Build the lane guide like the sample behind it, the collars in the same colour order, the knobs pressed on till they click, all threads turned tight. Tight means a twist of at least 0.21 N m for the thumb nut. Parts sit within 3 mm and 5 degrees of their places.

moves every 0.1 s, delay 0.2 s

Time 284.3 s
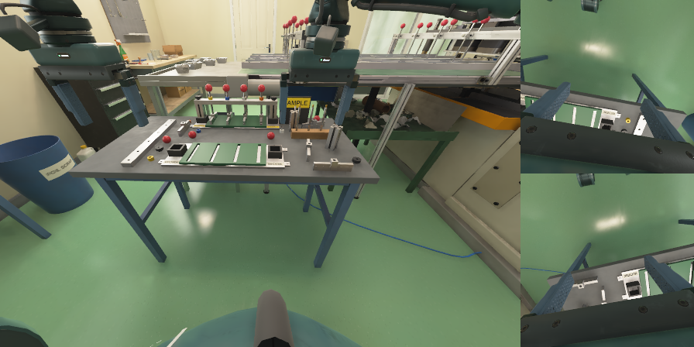C538 R526539342500600501400500503110e578497290 L426538333500600500400500504110e395492265 E503538

hold
R500498500 L500498500
R500492500e500492500 L500492500e500492500
R500484500e500483500 L500484500e500483500
R500477500e500478500 L500477500e500478500
R500474500e499477500 L500474500e501477500
R500475500e499478500 L500475500e501477500
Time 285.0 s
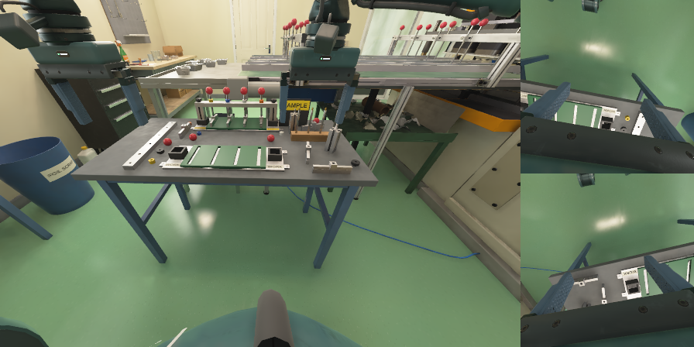C538 R526539342500600501400500503110e578498290 L426537333500600500400500504110e395493265 E503538

R500476500e499478500 L500476500e501478500
R500479500e500479500 L500479500e500479500
R500480500e500479500 L500480500e500479500
R500480500e500479500 L500480500e500479500
R500480500e500479500 L500480500e500479500
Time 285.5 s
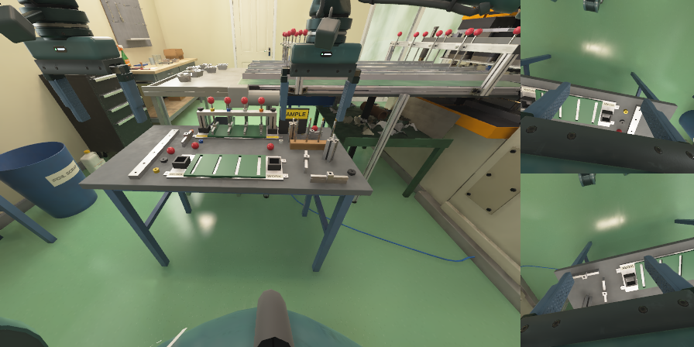C538 R526537342500600501400500503110e578497290 L426536333500600500400500504110e396492265 E503538

R500482500e501480500 L500482500e499480500
R500488500e502483501 L500488500e498483500
R500495500 L500495500
hold
hold
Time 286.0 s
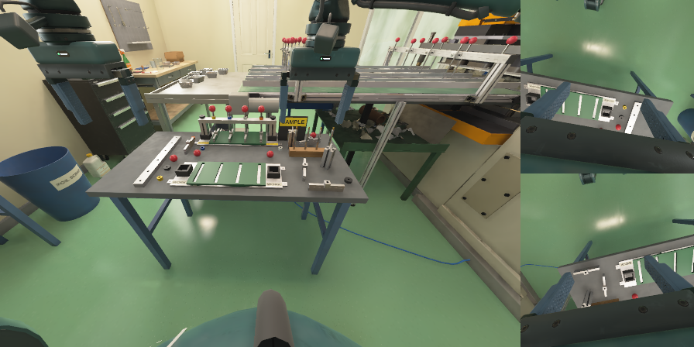C538 R526539342500600501400500503110e578497290 L426538333500600500400500504110e395492265 E503538

hold
hold
L500499500
B504503500
B511507500
B519512501
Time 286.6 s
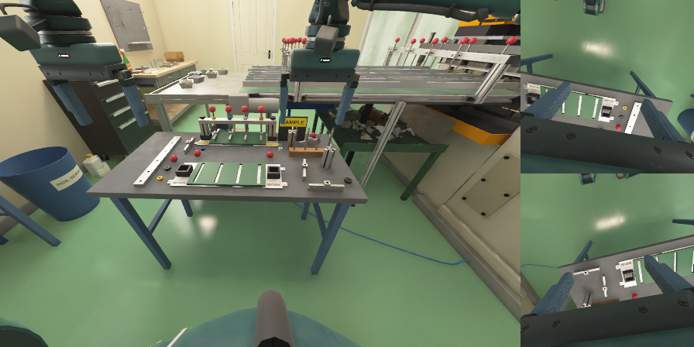C538 R526539342500600501400500503110e579497290 L426538333500600500400500504110e395492265 E503538

B526516501
B532520501
B539524501
B544528501
B549531502
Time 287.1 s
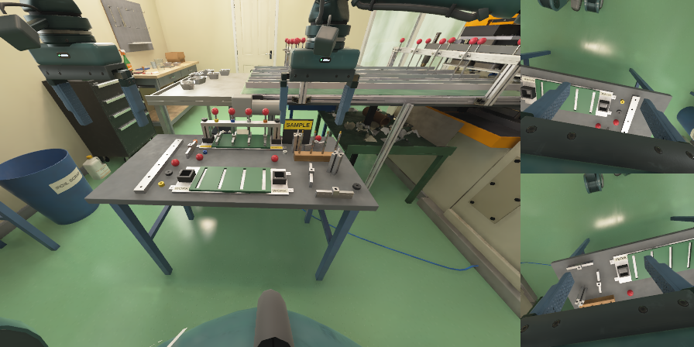C538 R526539342500600501400500503110e578497290 L426537333500600500400500504110e395492265 E503538

B553533502
B556535502
B558537502
B559537502
B561538502
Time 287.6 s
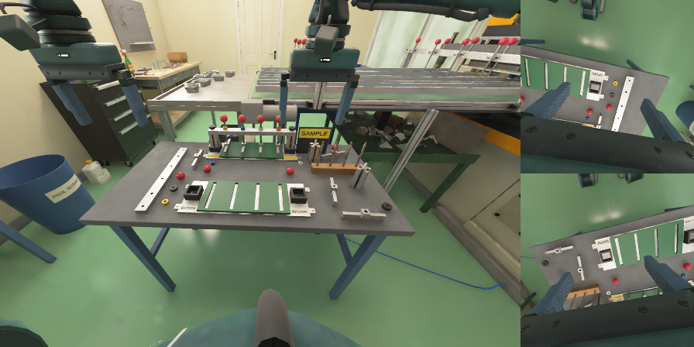C538 R526539342500600501400500503110e578497290 L426537333500600500400500504110e395492265 E503538

B561538502
B559537502
B556535501
B554534501
B550531502
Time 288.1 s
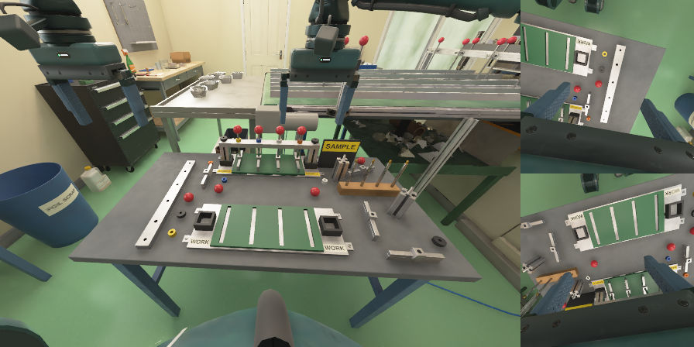C538 R526539342500600500400500503110e579497289 L426538333500600499400500504110e395491264 E503538

B546529502
B540526501
B534522501
B527517501
B521512501
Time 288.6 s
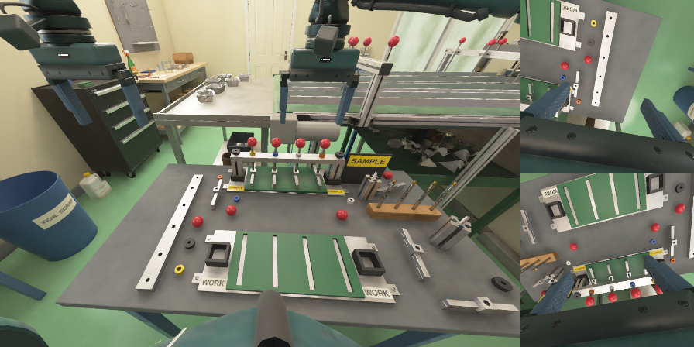C538 R526539342500600500400500503110e579497289 L426538333500600499400500504110e395491264 E503538

B514508500
hold
hold
hold
hold
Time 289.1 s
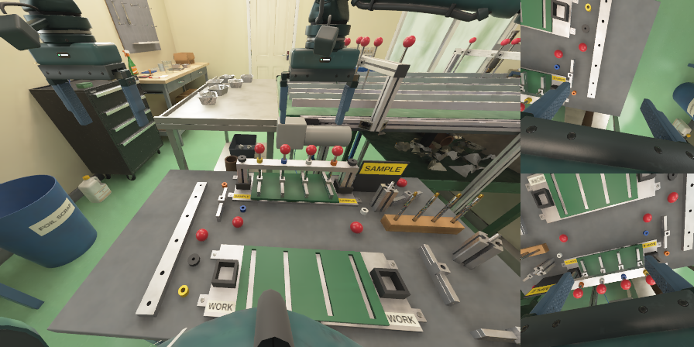C538 R526539342500600500400500503110e579497289 L426538333500600499400500504110e395491264 E503538

hold
hold
hold
hold
E497512
E492534
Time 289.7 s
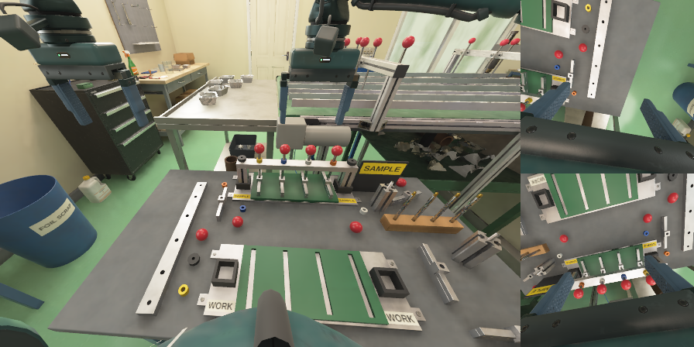C538 R526539342500600501400500503110e578497290 L426537333500600500400500504110e395491265 E503538

E488552
E488554
E492537
hold
hold
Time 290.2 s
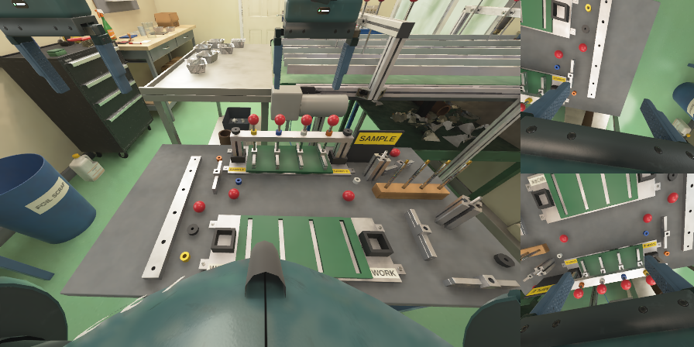C548 R522535345500600501400500500110e576493294 L422534331500600500400500500110e394488262 E501548

hold
hold
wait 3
L498500500
L495499498501498499500
L491497497502496499500
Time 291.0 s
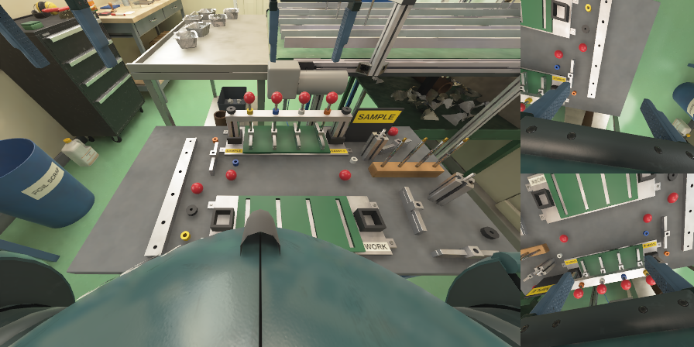C552 R520534346500600501400500498110e575492296 L420533331500600500400500499110e393487261 E500552

L487496495503495498500
L483496494503494498500
L479497492503493497500
L476498491504491496500
L475498489505490495500
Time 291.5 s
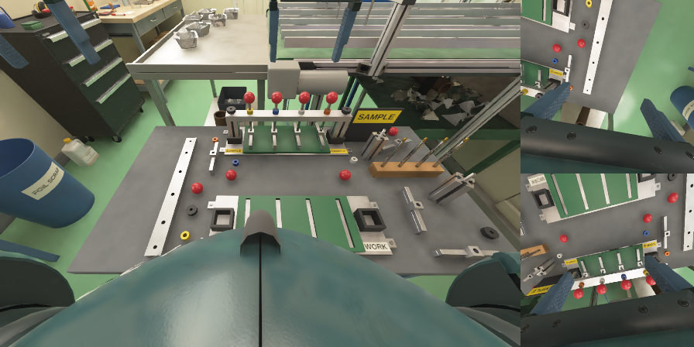C552 R520534346500600501400500498110e575492296 L412531328503600505401504489110e388489255 E500552

L474500488505489494500
L474503487505489494500e477527478
L474506488506489493500
L477508488506489491500
L481511489506489490500
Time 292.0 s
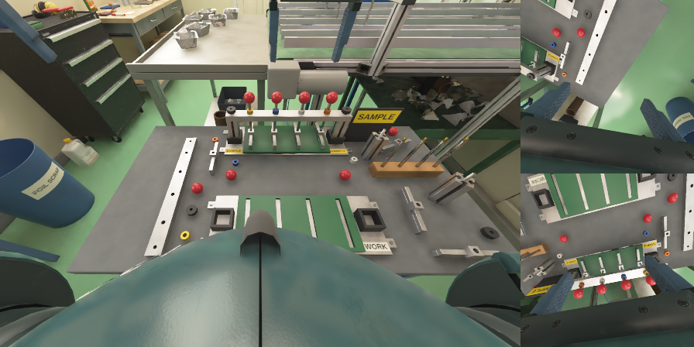C552 R520534346500600501400500498110e575492296 L400531322511598515405515472110e379498245 E500552

L485514492505490489500
L491516495505491488500
L497517498506492487500
L503517502506493487500
L510517506505495487500
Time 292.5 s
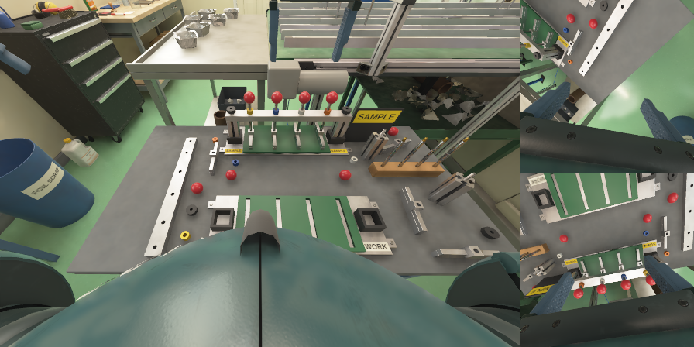C552 R520534346500600501400500498110e575492296 L392539317528591531419540458110e367527236 E500552

L518517511505497487500e501552516
L523519515504499489500e506553525
L528528521501502492500e511547533
L527538521496505498500e512534531
L525542519493508503500e512523530
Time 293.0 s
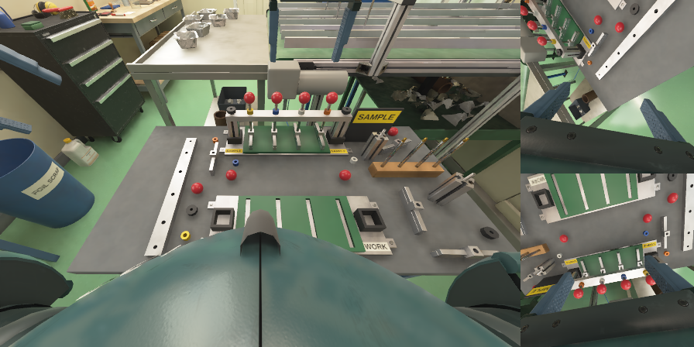C552 R520534346500600501400500498110e575492296 L401550324545580539431559458110e368554246 E500552

L524542517492509506500
L524540515492509508500
L525538513493510509500e514510527
L525534511494511510500e514507526
L525530510495511511500e514503526
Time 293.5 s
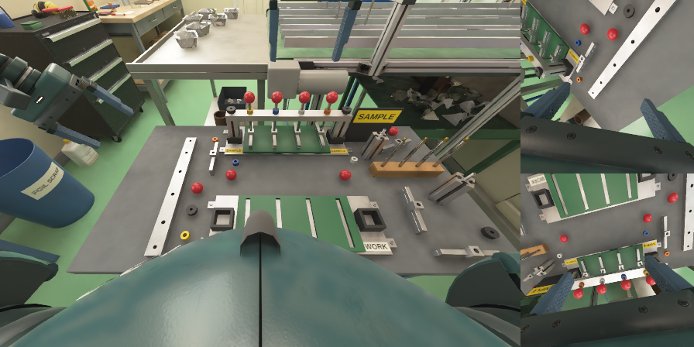C552 R520534346500600501400500498110e575492296 L413570333542588522421547461110e374562259 E500552

L524526509496511512500e514501526
L522522507497511511500e513499523
L520520506497511511500e513498522
L517516506498510511500e513497520
L515513505499508511500e512497518
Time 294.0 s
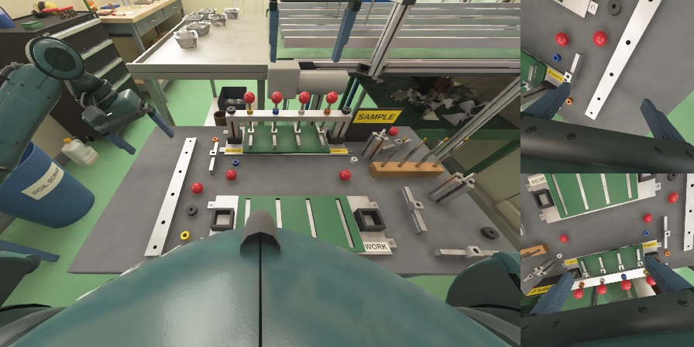C552 R520534346500600501400500498110e575492296 L426585338526596506407526476110e381564273 E500552

L513511504499508510500e511496516
L511510504499507509500e510495514
L508507503500506508500e509495512
L506505502500505507500e507497509
L504504502500504505500e506497508
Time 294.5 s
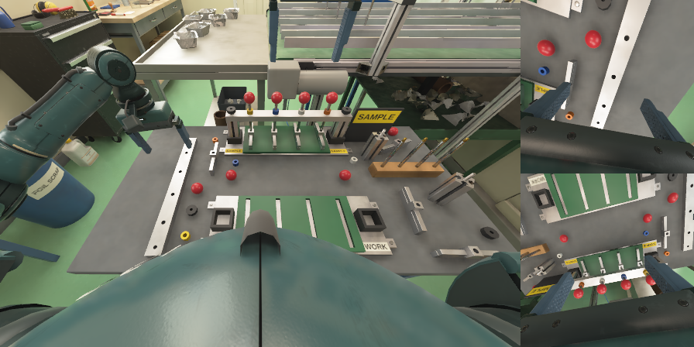C552 R520534346500600501400500498110e575492296 L433591341508600501401508490110e387562282 E500552

L503503502500503504500e504496506
L502501501
hold
L500500500500500500500
hold
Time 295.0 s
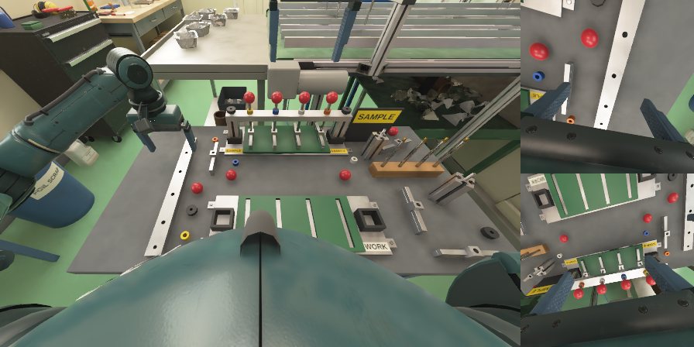C552 R520534346500600501400500498110e575492296 L434592341500600501400500496110e390560286 E500552

hold
R510503494500501500500 L509505505500500500460e505498506
R521507486500503500500 L518510511500500500460e511495512
R534511479500505500500 L529515518500500500460e518492519
R542514473500507500500 L535519523500500500460e526495523
R547517469500508500500 L538521524500500500460
R549517468500508500500 L536520523500500500465
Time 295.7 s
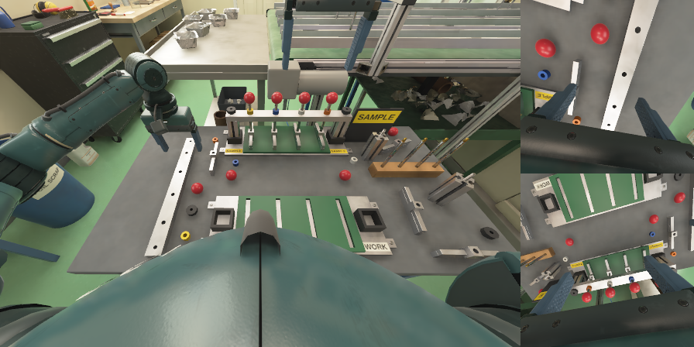C552 R531538339500600501400500504110e591492289 L443598347500600500400500496083e397558293 E500552

R551517466499507500500 L527520517
R551517466499507500500e547519462 L515518510
R550517467499508500500e543522460 L506510504501500500500
R551517466500508500500e540530459
R552518466500508500500e537538458
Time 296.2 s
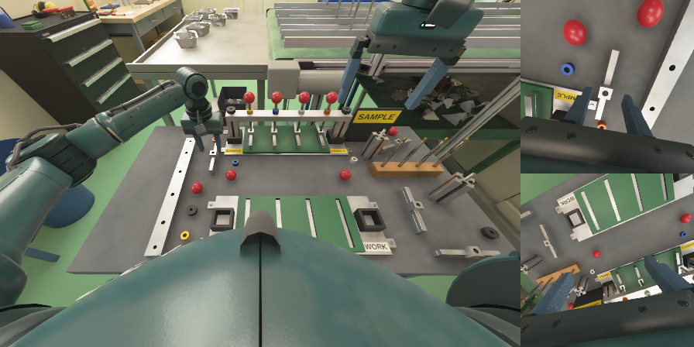C552 R555546324500600501401499516110e612499275 L456607356500600499400500496044e408561300 E500552

R551517467499508499500e532542458
R551517467499508499500
R548516468499507499500
R537513476499506500500
R523507486
